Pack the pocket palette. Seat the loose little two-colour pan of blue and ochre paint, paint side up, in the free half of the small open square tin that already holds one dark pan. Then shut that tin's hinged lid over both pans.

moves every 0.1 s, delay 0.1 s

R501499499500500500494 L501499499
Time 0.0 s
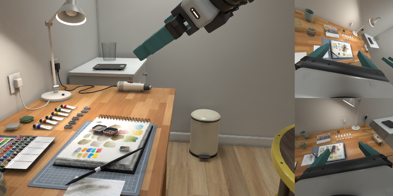C518 R534511493418552523519487597110e636429419 L504512385441550563549460578110e615429319

R498505495499500498500
R492515489498499494484
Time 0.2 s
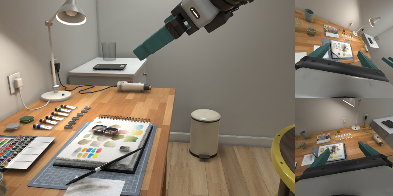C518 R534512493418553523520487597110e636429419 L504512385441550563549460578110e615429319

R484526482498498490500 L501500500
R479533476498497488489
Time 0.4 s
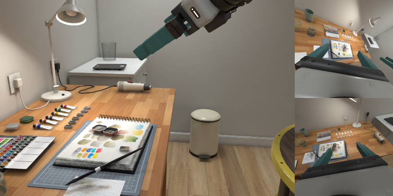C518 R531516490421558521518488598094e635429420 L504512385441550563548460578110e615429319

R477536472499497488500
R476535470501497489489
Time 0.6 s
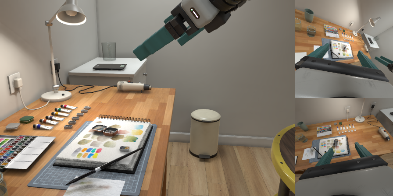C518 R526524484427565519514488598083e632429424 L504512385441550563549460578110e615429319

R475535469502497490500
R475535470502497491490
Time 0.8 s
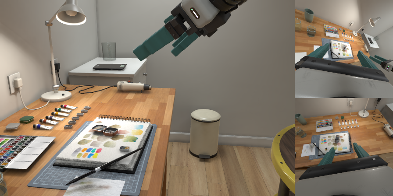C518 R520532478432571518511485598072e627429428 L504512385441550563549460578110e615429319

R475534470502497494500
R475532469503497496489
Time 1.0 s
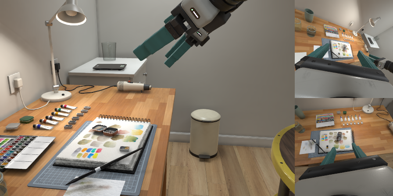C518 R514540471436575518507483598062e621431433 L504512385441550563549460578110e615429319

R476533469503498497500
R476534470502498500489
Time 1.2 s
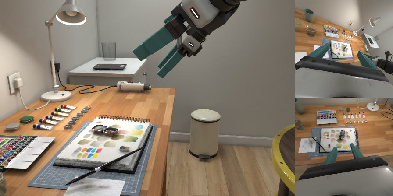C518 R508548464438576518505480598051e614433438 L504512385441550563549460578110e615429319

R476535470500498502500
R477536471498499503496
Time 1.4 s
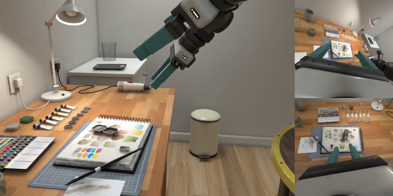C518 R503556458438576518504479598040e606436444 L504512385441550563549460578110e615429319

R478538472496500504500
R480539474494501505500
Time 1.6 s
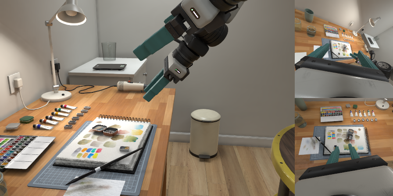C518 R498564451436575517504481598036e597442452 L504512385441550563549460578110e615429319

R485539478492502505500
R491537484491504505500
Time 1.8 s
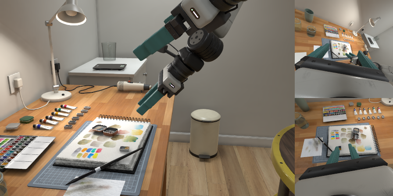C518 R493573445434574513505487599036e588451461 L504512385441550563549460578110e615429319

R495531490492504504500
R498522494493503503500
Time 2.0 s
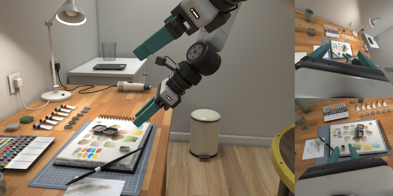C518 R491581442432572511509494599036e582461468 L504512385441550563549460578110e615429319

R500513497495502502500
R501506499
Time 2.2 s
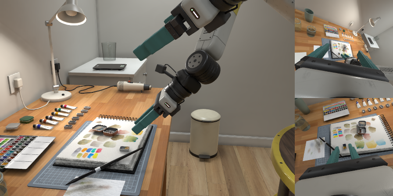C518 R491586441431572509511499599036e579468474 L504512385441550563549460578110e615429319

hold
hold
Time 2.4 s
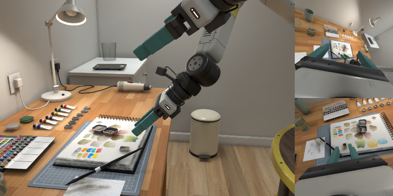C518 R491587441430571508512500599036e578470475 L504512385441550563549460578110e615429319

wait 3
R502499499
hold
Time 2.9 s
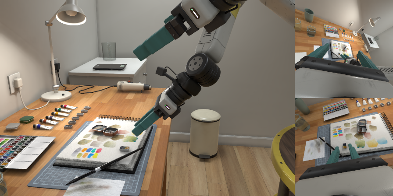C518 R491587441430571508512500599036e578470475 L504512385441550563549460578110e615429319

hold
R500500500
R494504500
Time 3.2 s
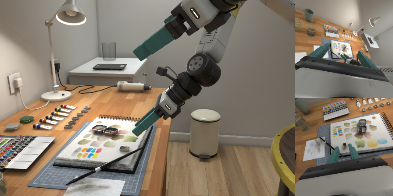C518 R491587441430571508512500599036e579470475 L504512385441550563549460578110e615429319

R488511501
R484518502
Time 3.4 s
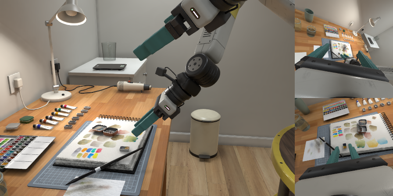C518 R490587442430571508512500599036e578471476 L504512385441550563549460578110e615429319

R484523502
R488522501
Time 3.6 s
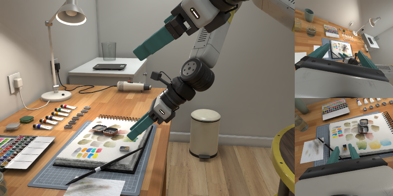C518 R486592442430571508512500599036e574476476 L504512385441550563549460578110e615429319

R494517500
R498511500
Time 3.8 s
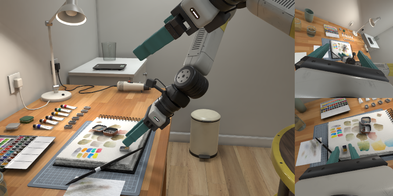C518 R483598442431571508511500599036e570483478 L504512385441550563549460578110e615429319

R500507500
hold
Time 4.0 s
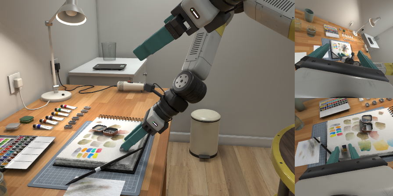C518 R482600442430571508512500599036e569484478 L504512385441550563549460578110e615429319

hold
hold
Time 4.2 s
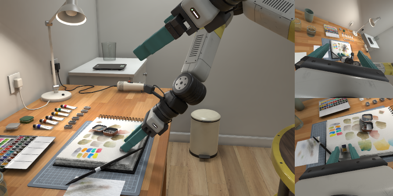C518 R482601442430571508512500599036e569485479 L504512385441550563549460578110e615429319

R501501500
R500502501500499500479
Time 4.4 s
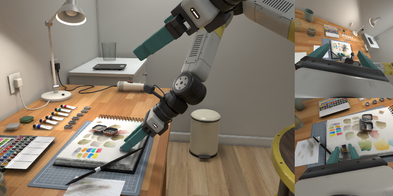C518 R482601442430571508511500599036e569485479 L504512385441550563549460578110e615429319

hold
R501500500
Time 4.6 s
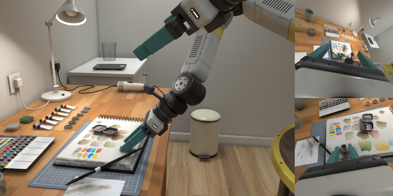C518 R482601443430571508511500599036e569486479 L504512385441550563549460578110e615429319

hold
hold
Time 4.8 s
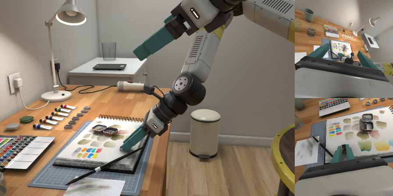C518 R482601443430571508511500599018e569486479 L504512385441550563549460578110e615429319

hold
R501499499500500500496
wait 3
R501493502499502499500
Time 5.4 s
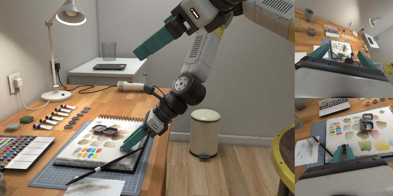C518 R482601443430571508511500599018e569486479 L504512385441550563549460578110e615429319

R501487505499504497500
R501484515499506494500
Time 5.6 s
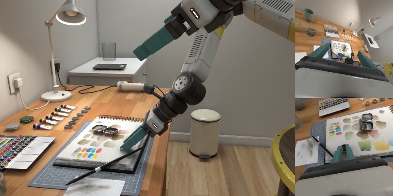C518 R482600443431572508512500599018e569484479 L504512385441550563549460578110e615429319

R501483525498508492500
R499484534498510491500
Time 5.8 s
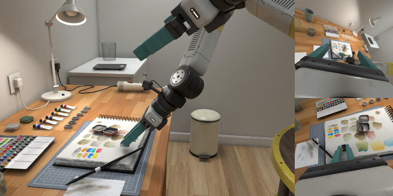C518 R482597446434575510516501599018e570479476 L504512385441550563549460578110e615429319

R498488540498511490500e496470469
R497493539498510490500e490478466
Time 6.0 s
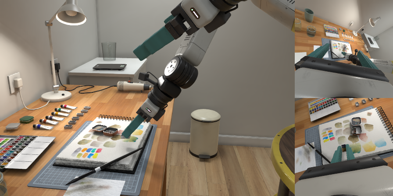C518 R482594454440579514524501597018e572472471 L504512385441550563549460578110e615429319

R495497534498509492500e485486468
R494499526498507494500e483496475
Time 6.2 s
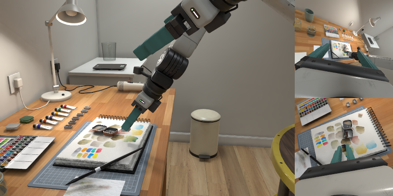C518 R481592463448584516531501595018e570466464 L504512385441550563548460578110e615429319

R494501517499505495500
R496501508500503497500
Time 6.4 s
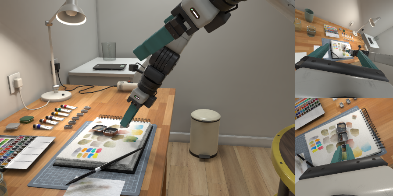C518 R479592469453586518536501593018e567465458 L504512385441550563548460578110e615429319

R499501503500502499500
hold
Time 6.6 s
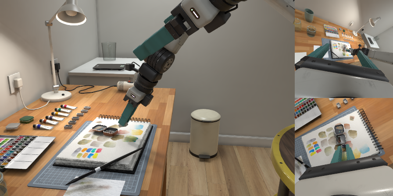C518 R478593471455588519538500592018e565465457 L504512385441550563549460578110e615429319

hold
R502500499
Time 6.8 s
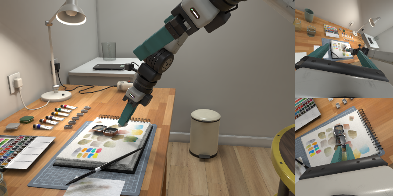C518 R478593471456588519539500592018e565466457 L504512385441550563549460578110e615429319

hold
R500500500
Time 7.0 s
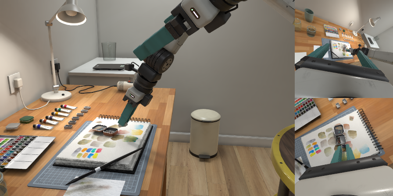C518 R478593471456588519539500592018e565466457 L504512385441550563549460578110e615429319

R496500502
R490500504
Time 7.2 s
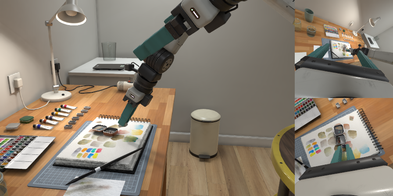C518 R478593471456588519539500592018e565466457 L504512385441550563549460578110e615429319

R485501506
R482502507500501500500
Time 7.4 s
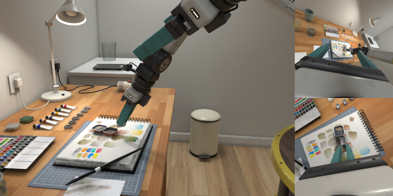C518 R475593472456588519539500592018e564468458 L504512385441550563549460578110e615429319

R484505507
R487506505
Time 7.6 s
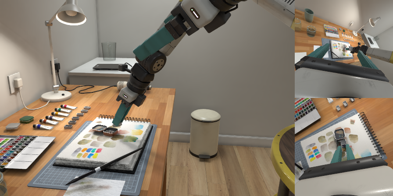C518 R470594474456588519540500592018e562473461 L504512385441550563549460578110e615429319

R492507504
R496508501
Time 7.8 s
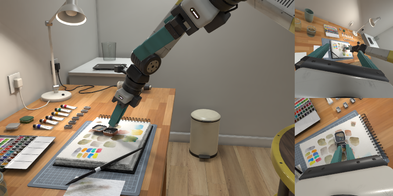C518 R468596475456588519540500592018e561474462 L504512385441550563549460578110e615429319

R498507500
R500506499500500500510
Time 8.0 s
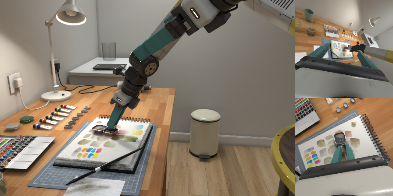C518 R467598476456588519540500592018e560476462 L504512385441550563549460578110e615429319

R501503500500500500506
hold
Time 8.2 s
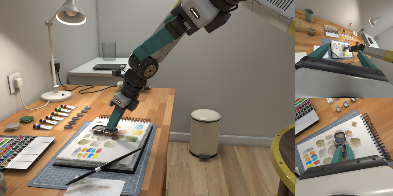C518 R466599476456588519540500592018e559477462 L504512385441550563549460578110e615429319

hold
hold
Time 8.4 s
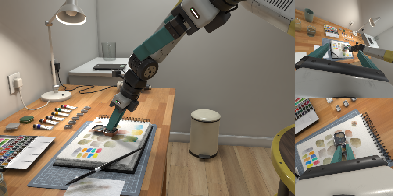C518 R466600476456588519540500592024e559477462 L504512385441550563549460578110e615429319

hold
hold
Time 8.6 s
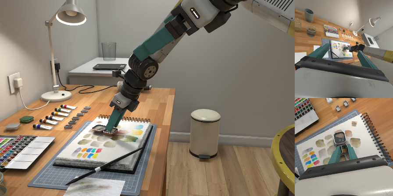C518 R466600476456588519540500592024e559477462 L504512385441550563549460578110e615429319

hold
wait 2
R500496500500500499516
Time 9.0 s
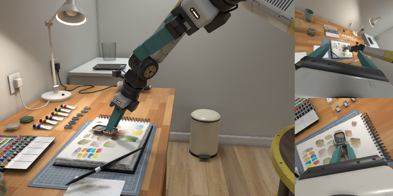C518 R466599476456588519540500592024e559477462 L504512385441550563549460578110e615429319

R497492500499500498538
R490492502498501497500
